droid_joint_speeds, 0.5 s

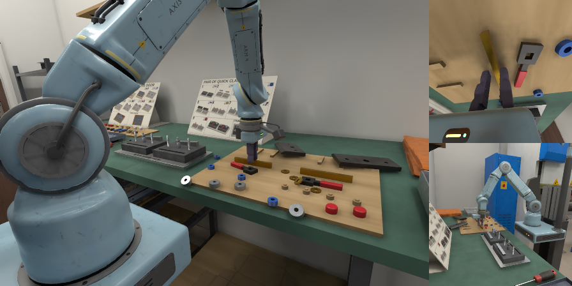R joints 25 40 21 115 -36 35 -83, 515 -69 34, 0 0 -100, -100 -1 0, 18. Torso joints 537. Base. Camera -61 -343 267, 79 55 -28, 56 -83 -6

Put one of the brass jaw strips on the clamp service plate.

[-0.02, 0.01, -0.02, -0.01, -0.01, -0.02, 0.03, 0.75, 0.000, 0.000, 0.000, 0.000]
